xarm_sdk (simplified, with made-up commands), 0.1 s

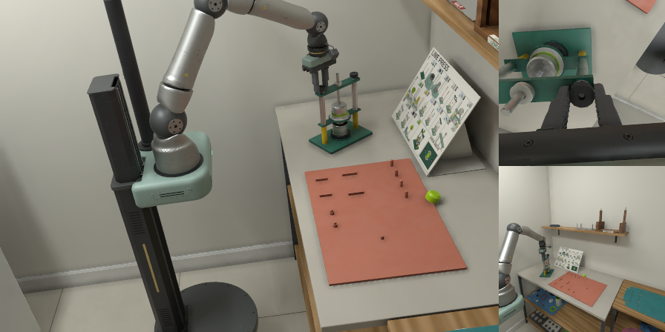R 548 184 240, 1 0 -100, -85 -53 0, 28. Base. Camera 310 -1575 1086, -2 84 -54, 99 -6 -13
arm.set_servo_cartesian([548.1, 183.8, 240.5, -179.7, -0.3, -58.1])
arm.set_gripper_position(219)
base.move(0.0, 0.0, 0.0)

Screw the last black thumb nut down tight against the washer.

arm.set_servo_cartesian([548.3, 184.1, 240.7, -179.7, -0.3, -87.1])
arm.set_gripper_position(156)
base.move(0.0, -0.1, 0.0)
